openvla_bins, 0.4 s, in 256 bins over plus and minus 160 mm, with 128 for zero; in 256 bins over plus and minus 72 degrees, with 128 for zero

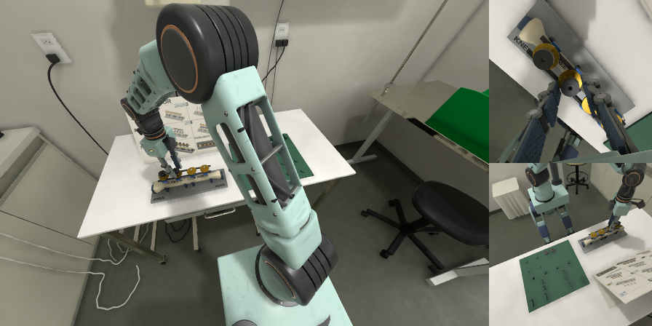R -284 23 663, 1 64 77, 23 -75 62, 36. Base. Camera 1421, 0 -64 -76

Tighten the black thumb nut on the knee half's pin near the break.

128 128 128 128 77 66 66 128 128 128
